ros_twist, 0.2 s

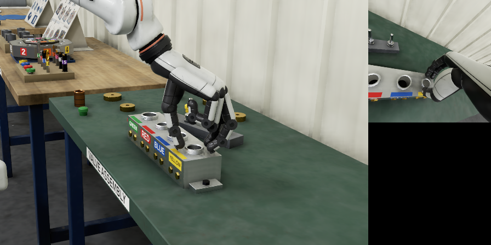R 343 -588 932, 0 0 -100, 69 -73 0, 40, tips 21 36 177, 34 95 178, 9 100 178, -14 59 86, -31 57 78. Base. Camera -371 -1202 1275, 71 64 -31, 68 -73 3

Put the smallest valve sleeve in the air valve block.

twist: {linear: {x: 0.000, y: 0.000, z: 0.000}, angular: {x: 0.00, y: 0.00, z: 0.00}}
gripper: {position: 0.038}
thumb: {thumb_x: 0.000, thumb_y: 0.000, thumb_z: 0.000}
index: {index_x: 0.000, index_y: 0.000, index_z: 0.000}
middle: {middle_x: 0.000, middle_y: -0.026, middle_z: -0.006}
ring: {ring_x: 0.000, ring_y: 0.009, ring_z: 0.019}
little: {little_x: 0.007, little_y: -0.010, little_z: 0.018}
cmd_vel: {linear: {x: 0.000, y: 0.000}, angular: {z: 0.00}}
